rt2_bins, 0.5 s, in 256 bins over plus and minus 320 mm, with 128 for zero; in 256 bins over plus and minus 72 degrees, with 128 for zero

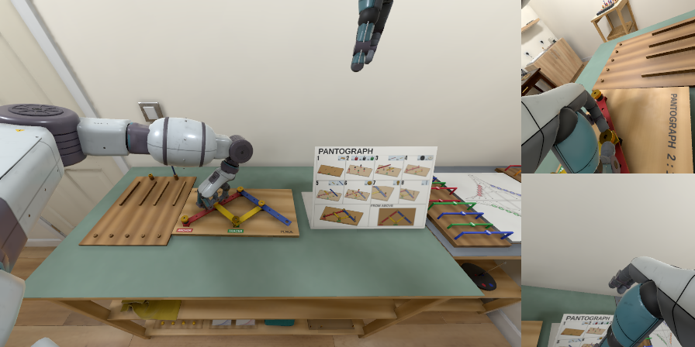R 689 -14 528, 0 0 -100, 99 -11 0, 119, tips 21 -14 152, 30 130 154, 6 130 155. L 571 353 41, 1 1 -100, 88 -48 1, 9, tips 25 -37 133, 27 -76 135, 9 -55 79. Base. Camera 210 30 570, 72 27 -63, 35 -94 0

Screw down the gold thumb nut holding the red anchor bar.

0 128 128 128 128 128 128 0 128 128 128 128 128 128 128 128 128 128 128 129 128 128 148 229 128 131 129 128 125 129 128 128 128 128 128 128
